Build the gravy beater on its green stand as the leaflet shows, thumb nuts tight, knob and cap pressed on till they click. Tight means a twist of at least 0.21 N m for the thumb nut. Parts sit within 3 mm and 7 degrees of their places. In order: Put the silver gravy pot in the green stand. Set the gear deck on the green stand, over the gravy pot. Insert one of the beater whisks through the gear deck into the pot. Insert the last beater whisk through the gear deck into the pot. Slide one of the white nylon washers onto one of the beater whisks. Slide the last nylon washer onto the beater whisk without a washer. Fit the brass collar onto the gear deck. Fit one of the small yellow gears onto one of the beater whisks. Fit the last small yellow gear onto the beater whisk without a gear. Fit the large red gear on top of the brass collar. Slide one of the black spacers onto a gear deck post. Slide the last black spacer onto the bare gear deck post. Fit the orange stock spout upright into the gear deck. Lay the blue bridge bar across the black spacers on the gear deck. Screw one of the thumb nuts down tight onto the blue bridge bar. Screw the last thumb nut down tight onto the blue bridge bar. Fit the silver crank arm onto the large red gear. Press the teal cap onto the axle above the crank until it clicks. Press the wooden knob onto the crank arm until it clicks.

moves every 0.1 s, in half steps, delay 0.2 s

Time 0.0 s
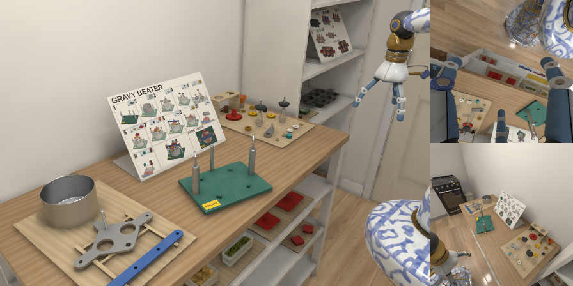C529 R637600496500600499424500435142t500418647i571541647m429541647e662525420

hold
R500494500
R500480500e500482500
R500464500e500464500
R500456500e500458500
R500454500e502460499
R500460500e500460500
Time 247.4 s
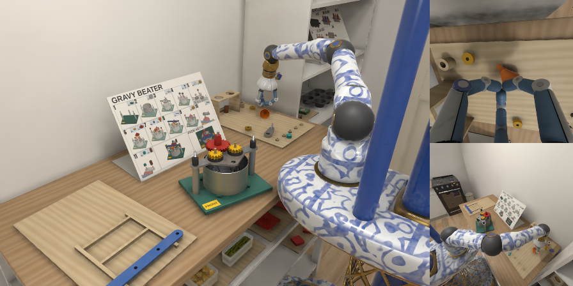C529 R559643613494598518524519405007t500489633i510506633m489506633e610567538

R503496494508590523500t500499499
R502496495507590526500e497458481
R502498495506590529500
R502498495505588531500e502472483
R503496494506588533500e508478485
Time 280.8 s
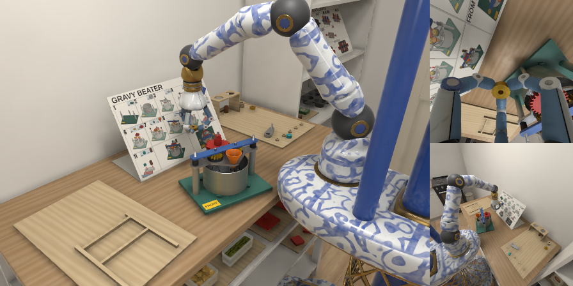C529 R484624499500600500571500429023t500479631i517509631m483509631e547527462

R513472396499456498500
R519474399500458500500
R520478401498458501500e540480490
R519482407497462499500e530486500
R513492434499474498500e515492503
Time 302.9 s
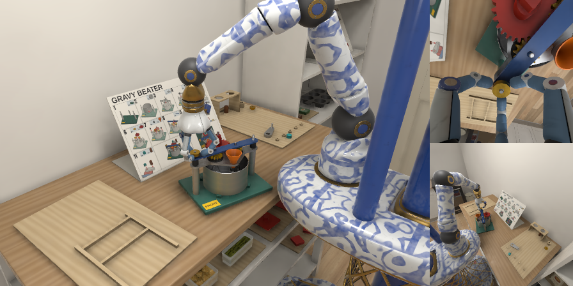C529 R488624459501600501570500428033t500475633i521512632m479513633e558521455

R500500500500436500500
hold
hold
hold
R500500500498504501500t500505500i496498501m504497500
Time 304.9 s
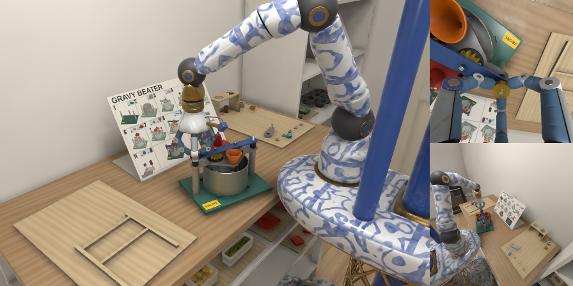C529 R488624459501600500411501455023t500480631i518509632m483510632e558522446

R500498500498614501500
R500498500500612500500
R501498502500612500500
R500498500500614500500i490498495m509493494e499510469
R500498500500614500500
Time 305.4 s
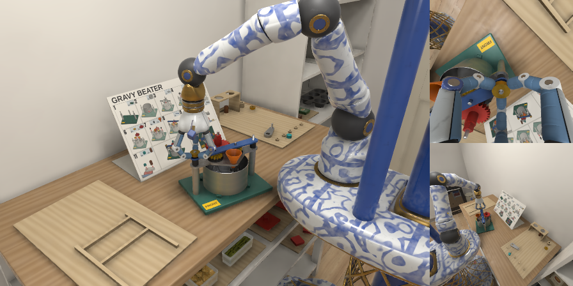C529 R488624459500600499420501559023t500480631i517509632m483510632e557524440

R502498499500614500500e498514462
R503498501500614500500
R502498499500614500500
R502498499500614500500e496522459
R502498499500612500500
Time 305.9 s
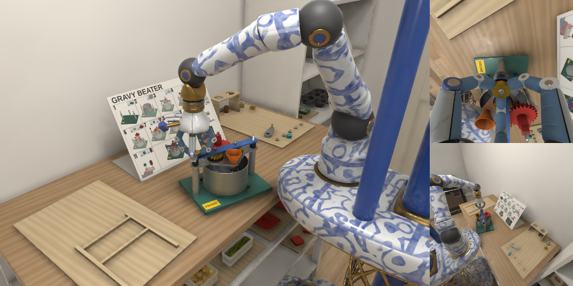C529 R488624459500600500517500599023t500480631i517510632m483509632e556527430

R502498499500612500500
R502498499500606500500
R502498499500566500500e497520472
hold
hold
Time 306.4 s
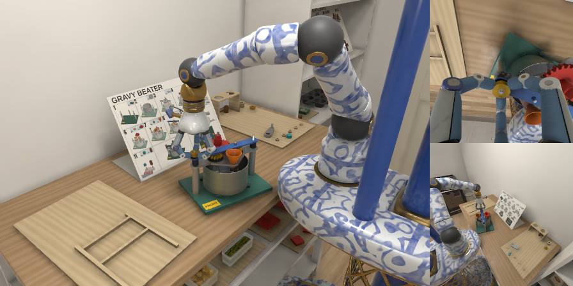C529 R488624459500600500593500538023t500480631i517510632m483509632e554534420

hold
R501498497500494500500t500503498i495499497m505497497
R501498497500482500500t500499500i499500500m501500500
R502498499502444499500i501500500m499500500
R502498499502404499500t500498500i501500500m499501500
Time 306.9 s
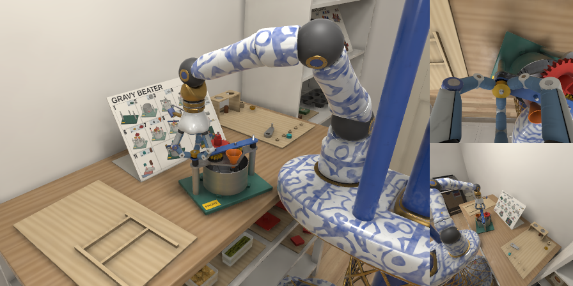C529 R488624459499600500593501537024t500480632i518510632m483510632e554535419

R500498500500388500500t500498500i501500500m498501500
R501498502500384500500t500498500i502501500m498502500e507474539
R500500500501386502500i502500499
R500500500500386500500i501500499
R499498503500388500500
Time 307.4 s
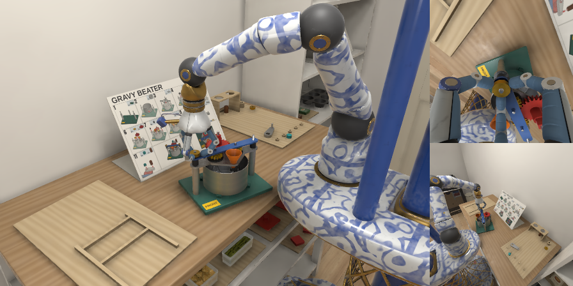C529 R488624459500600500526500597030t500477632i520511633m480511633e556529427

R498498501500386500500e503486532
R500498500500386500500t500499501i500501501
R502500499500386500500
R500500500500388500500
R500498500500388500500m499501500e500494522
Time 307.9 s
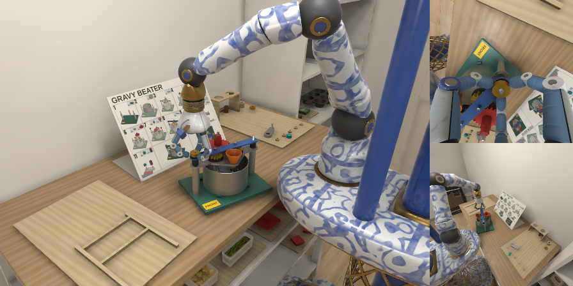C529 R488624459500600500425500567032t500476632i521512632m479512633e557524437

R500498500500388500500
R500500500500386500500
R501500502502386499500
R500500500502386499500
R500500500500388500500e502498517
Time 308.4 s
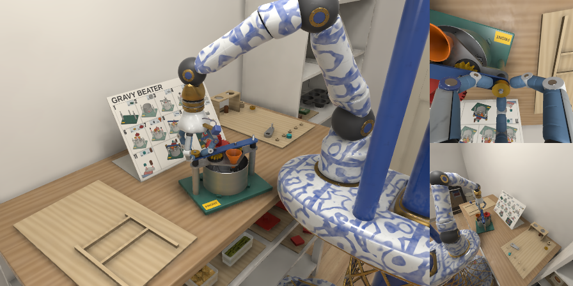C529 R488624459500600500407500464033t500476633i521512633m479512633e558522445

R500498500500388500500
R500498500500386500500
R500500500500386500500
R500500500500386500500
R500500500502388499500e502498512
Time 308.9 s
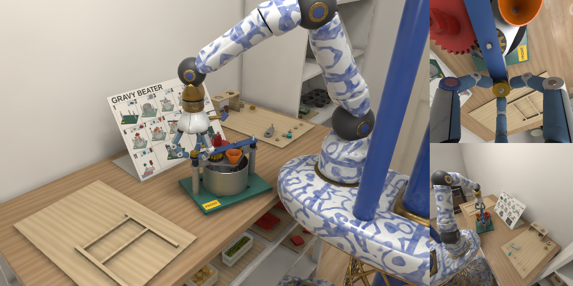C529 R488624459501600500490500401033t500475633i521512633m479513633e558521451

R500500500503386501500
R502500499500388500500
R501498502500388500500
R501498502500394500500
R502500499500436500500
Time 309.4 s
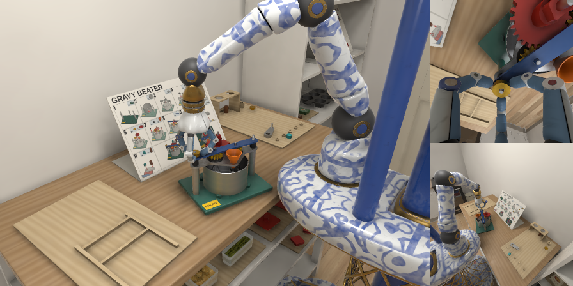C529 R488624459500600501584500445033t500475633i521512633m479513633e558521456

R500500500500478500500
hold
hold
R501500502500506500500t500503500i497498500m502498500
R500500500500518500500t500505500i495497500m504497500
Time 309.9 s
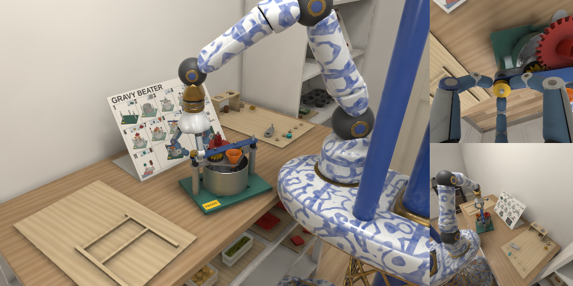C529 R488624459500600501598500482033t500475633i521512633m479513633e558520459

R500498500500556500500t500505500m504497500e501500484
R502498499498594501500t500504500i498499500m505498500
R501500497498610501500t500500499i496499498m503499498
R500500500500614500500t500504496i490496493m508495494
R499500498500614500500t500509493i484493489m513492490
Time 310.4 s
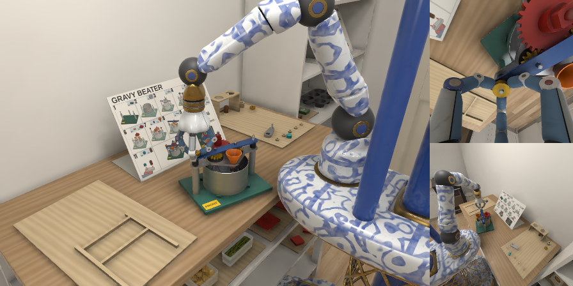C529 R488624459500600500576500435025t500480633i519509634m482511633e559520456

R499500498500614500500t500510494i483492489m514491490e497502477
R500498500500612500500i484493490
R497498499500614500500i484494490
R498498501498614501500
R498498501498612501500e499504476
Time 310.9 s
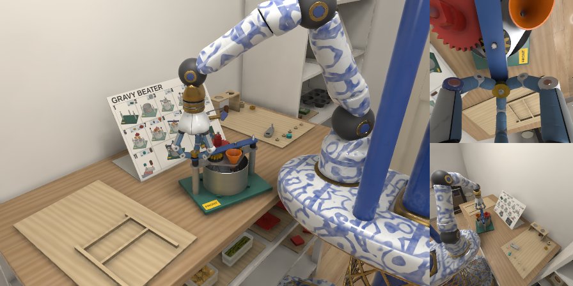C529 R488624459500600501477501403022t500481631i517508632m483510632e558521451

R498498501499612498500
R498496501500614500500
R498498501498616501500
R498498501498614501500
R501498502500612500500e498508471
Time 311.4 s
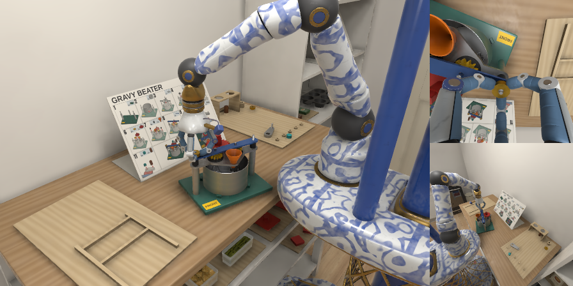C529 R488624459501600500403500476022t500481632i517508632m483510632e558522445

R501498502500614500500
R501498502500614500500
R501498502498612501500e498510470
R501498502498614501500
R503498501500614500500i484495490m513491490
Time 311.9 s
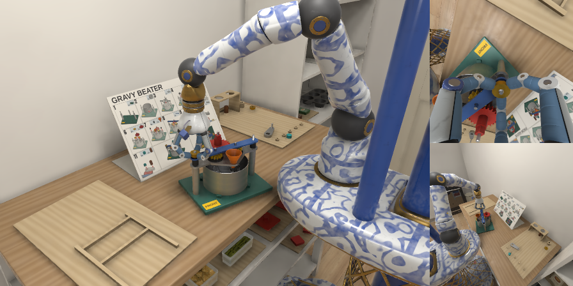C529 R488624459500600499434500575022t500481632i517508632m483510632e557524438

R503498501500614500500
R502498499500614500500i482498490m511488491e496520459
R500498500500614500500i481500490m509484491
R502498499500616500500m506481491
R504498495500616500500i485502492m505479490e495528455
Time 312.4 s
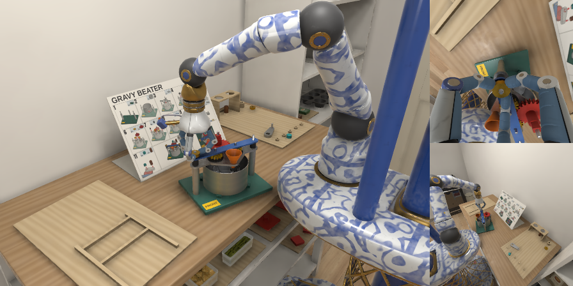C529 R487624459499600500536500593022t500480632i517504631m488516631e556528429

R505498497500606500500i483505492m506479490
R504500498500566500500i481509492m505478490
Rt500510494i486505493m504477490
R500498491500504500500
hold
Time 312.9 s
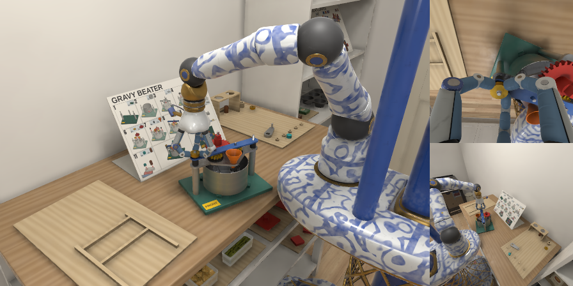C529 R488624460499600500594501535020t500480632i514505630m489516631e554534420

Rt500513492i485502492m505475487
R502500490500504500500t500515490i483501490m507473484
R502500490500508500500i482501490m507472484
R500498491501516497500t500516489i482502490m507472484
R500498491501526497500
R501498488500532500500
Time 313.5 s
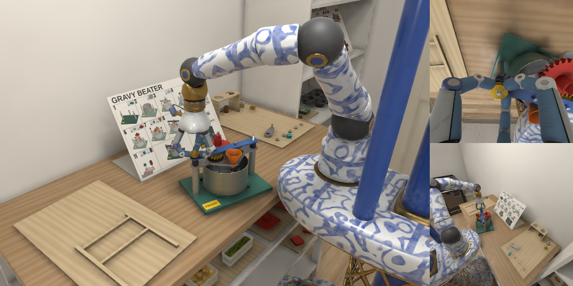C529 R488624460499600500595501531020t500480632i514505630m490516630e554534419

R501498488500536500500
R502498490500536500500i482504491
R502498490500530500500e498516483
R500498487499518498500t500513492i484495488m509481488e497512486
hold
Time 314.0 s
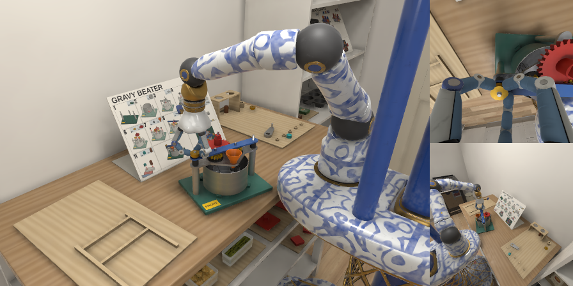C529 R488624461499600500600501502017t500482631i512503630m493518629e554537417

hold
hold
Rt500509495i489497492m507487492
Rt500503498i496499497m502495498
Rt500499500i500501500m499500500
Rt500499500i500501500m498500500
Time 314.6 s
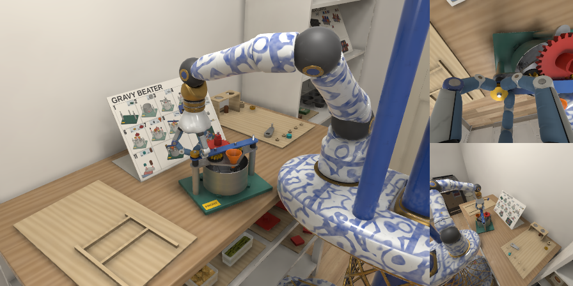C529 R488624461499600500600501496017t500482631i513500629m496519629e553538415

Rt500499500i500502500m497499500
Rt500499499i499502499m496499500
Rt500495500i502505499m491499501
Rt500492502i506508500m485497502
Rt500494501i504513501m486497503
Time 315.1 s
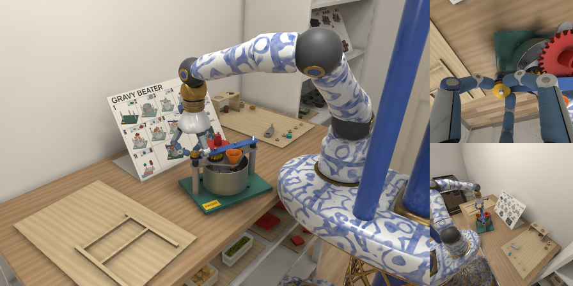C529 R488624459499600500600501496026t500479631i520501631m494521629e553538415

Rt500499500i503513501m491496502
Rt500501500i500507501m496496501
R501500502i499501501
Rm499498501
Ri499498500
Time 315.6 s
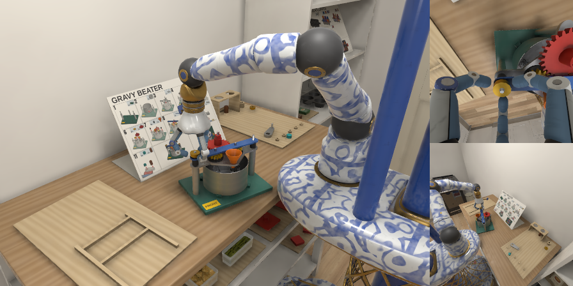C529 R488624459500600500600500497039t500473632i525515632m478516632e553538415

Ri499499500
Rm500499500
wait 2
R500480500t500498500i502501500m498501500
R499460503500498500500
R495454516500486500500
R486460534502470499500
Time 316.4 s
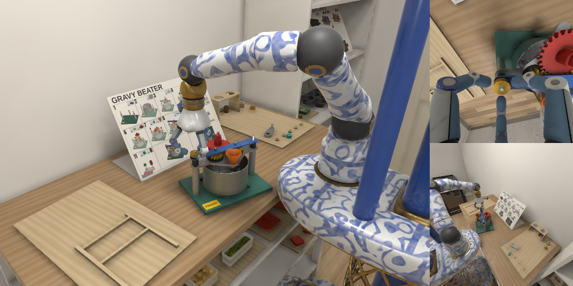C529 R488621459500600500600500497039t500472633i524514632m476514633e554538415

R475486563502446499500
R466510586502426499500
R473524598504414500500
R486528598504412500500e464502564
R504528597504410498500e472500562
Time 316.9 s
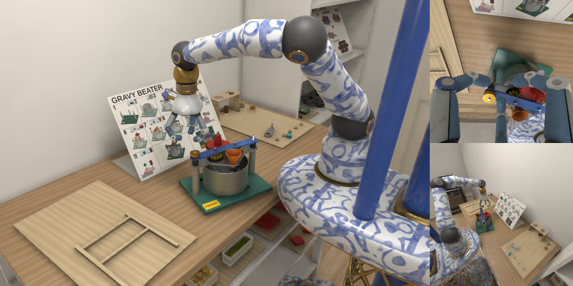C529 R482617475500600501590499544042t500471633i525514632m475514633e548535427

R518530599504410498500
R531530597504412498500
R539530595504414498500
R541528591504416498500
R545530589505418497500
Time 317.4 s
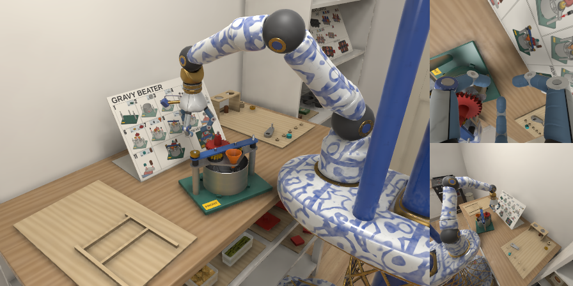C529 R486626502500600504526496597042t500471633i525514632m475514633e541534445

R545530585504420495500e501498558
R540530576504428495500e498504553
R528530553503450496500
R516524530502472499500
R507514512502486499500
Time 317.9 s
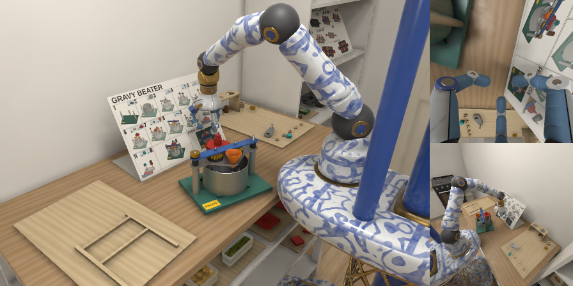C529 R497634525500600506455494589042t500471633i525514632m475514633e542532463

hold
hold
hold
B500497500
B499490500
B498480500
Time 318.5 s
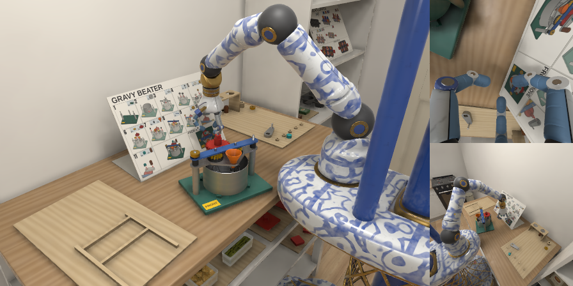C529 R499637527500600507446494584042t500471633i525514632m475514633e541533466

R504498503 B498470500
B498461500
B497454500
B496451500
B496448500
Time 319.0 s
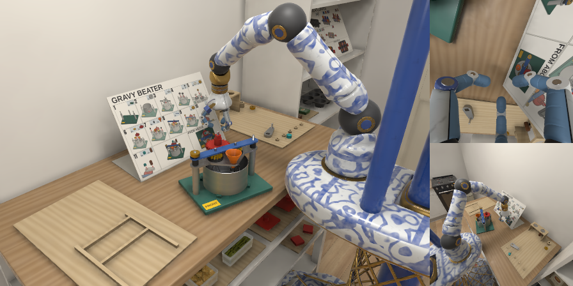C529 R508637537500600507446494584042t500471633i525514632m475514633e551533476

B497448499
B497450499
B497455500
B497463500
B498471500
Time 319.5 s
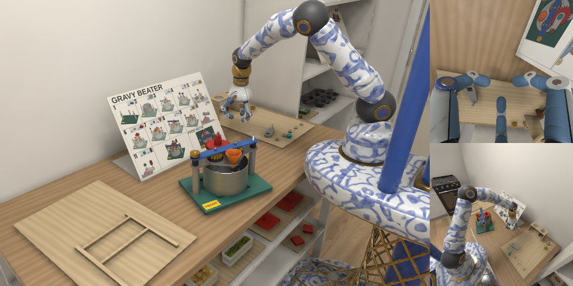C529 R528637557500600507447494584042t500471633i525514632m475514633e571533496

B499481500
B500491500
hold
hold
hold
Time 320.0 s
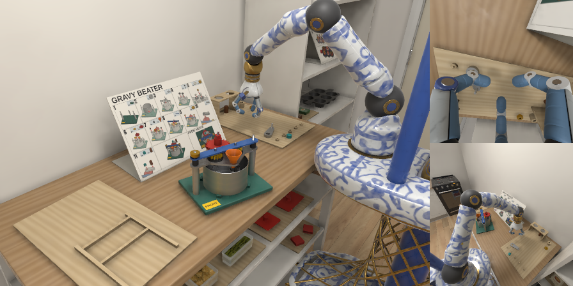C529 R538637567500600507447494584042t500471633i525514632m475514633e580533505

R510492519
R522486541
R536490567
R544498588
R549506596
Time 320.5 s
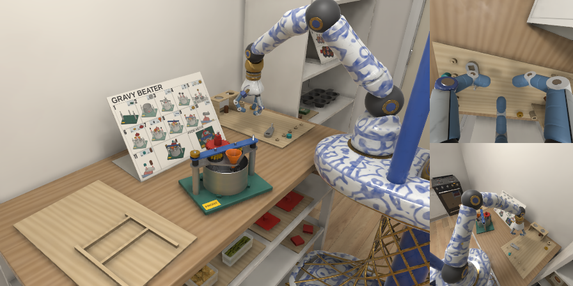C529 R540635571500600507447494584042t500471633i525514632m475514633e581532508

R549506601
R544506601
R535508601e494536566
R522510606
R507510607
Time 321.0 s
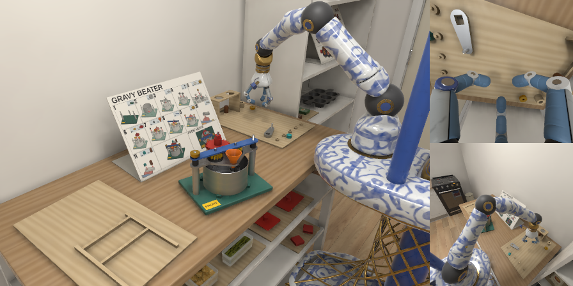C529 R553636597500600506446495584042t500471633i525514632m475514633e581537525

R486510607
R470516602
R468538585
R473556564
R483554536
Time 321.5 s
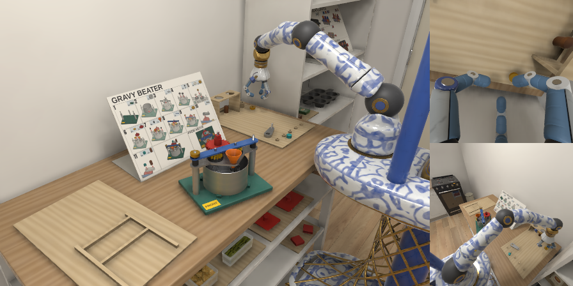C529 R553639626500600506447495584042t500471633i525514632m475514633e580556548

R491542514
R496522500
R497508499
hold
hold
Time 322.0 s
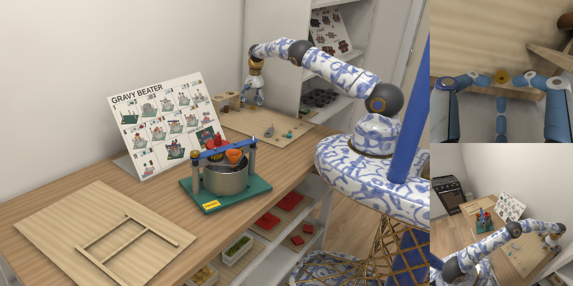C529 R549651635500600506447495584042t500471633i525514632m475514633e581572558

R499500498
hold
hold
hold
R500516500
R500534500
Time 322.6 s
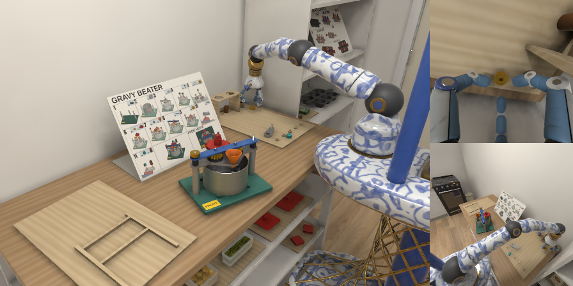C529 R549652635500600507447494584042t500471633i525514632m475514633e581571558

R500538500
R500532500
R500518500
hold
hold
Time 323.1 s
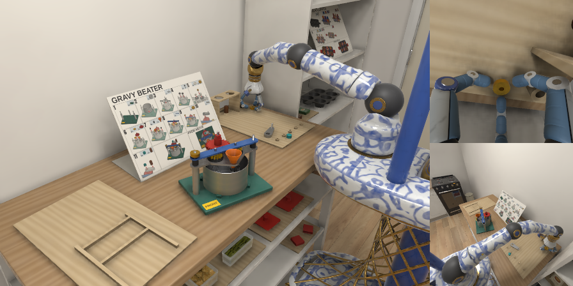C529 R549659635500600507447494584042t500471633i525514632m475514633e580575558

hold
Rt500506500i496498500m505497500
hold
Rt500505500i496498500
Rt500503500i496497500m505497500
Rt500502500i496497500m505497500
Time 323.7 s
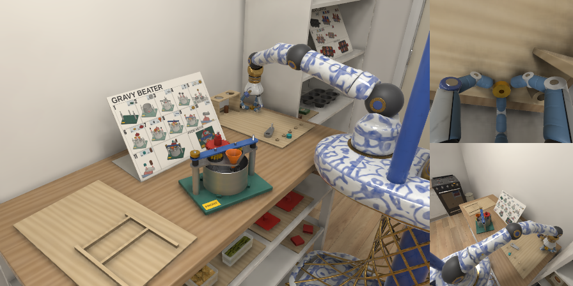C529 R549660635500600507447494584033t500476633i522513632m479512633e580576558

Rt500502500i496497500m505497500
Rt500503500i496498500m500500499
Rt500501499i497499499m503498498
Rt500503497i493497495m508496495
Rt500504496i493496494m509495494
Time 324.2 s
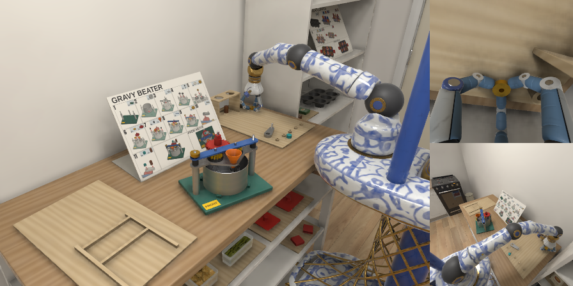C529 R549660635500600507447494584026t500479633i518510633m482510633e580575558

Rt500504497i493496495m508496495
hold
Rm507497497
hold
hold
R500480500
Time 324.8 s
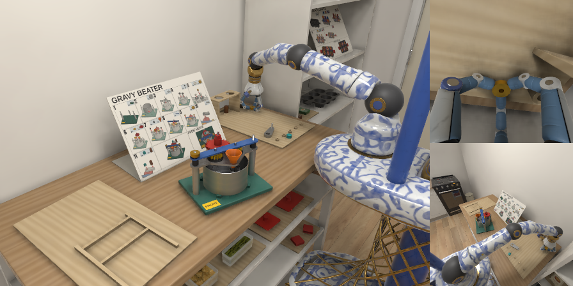C529 R549660635500600507447494584024t500479631i518509632m483509632e580576558

R500458500
R502438499
R501422497
R502408490500494500500e503456485
R505404479499484498500m508496495e502448474
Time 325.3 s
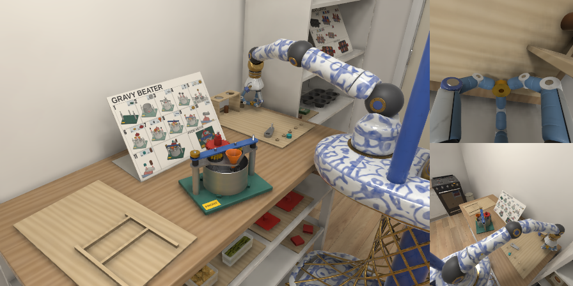C529 R549652635500600507447494584024t500479631i518509632m483509632e581571558

R510418454498464496500
R514434427500442496500t500505498i492496496m509496495
R517454407499430494500t500506497i491495494m510495494
R518470398498422492500i490495494
R518482398498420492500
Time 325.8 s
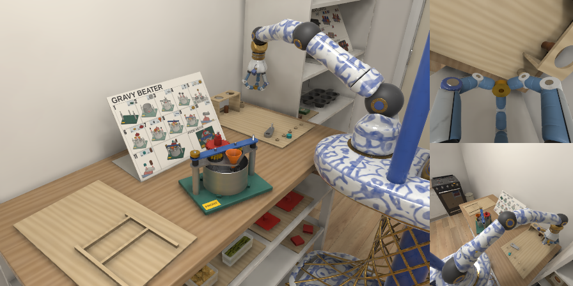C529 R551629626499600507426494567024t500479631i518509632m484509632e582552546

R516486397496418493500
R510488395496418493500
R506490395499418494500
R500490394499416494500
R498490393496416493500
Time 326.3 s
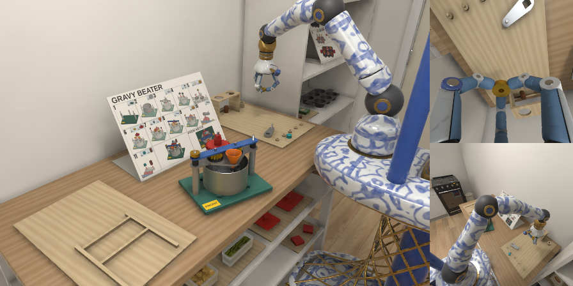C529 R555624597499600506400499497023t500479631i518509631m484509632e592530527

R492490396496418493500e537470454
R488490396497418495500
R486488392497416495500
R485488395498416496500
R482490397498418496500
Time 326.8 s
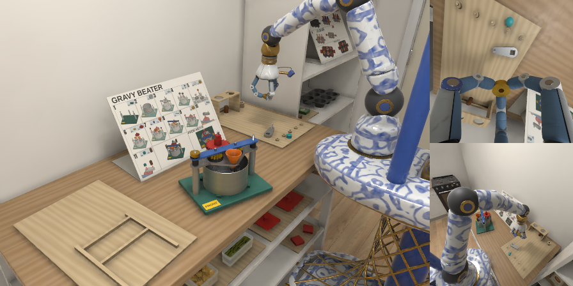C529 R553621568499600504432503426023t500479631i518509631m484509632e604519514

R479490396498418496500
R477490397498418496500
R478488399498420496500
R476488399496420497500
R475490398496420497500
